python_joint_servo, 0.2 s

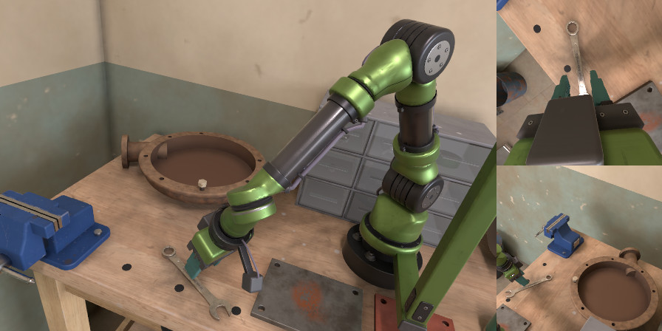R joints -51 26 -4 111 -47 48 89, 341 251 72, 37 -19 -91, -45 -89 0, 41. Camera 176 658 542, 22 -84 -50, -94 -33 13
arm.servo_j([-0.897, 0.460, -0.065, 1.946, -0.826, 0.835, 1.555])
arm.gripper.move(0.041)

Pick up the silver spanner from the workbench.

arm.servo_j([-0.896, 0.470, -0.068, 1.947, -0.828, 0.822, 1.564])
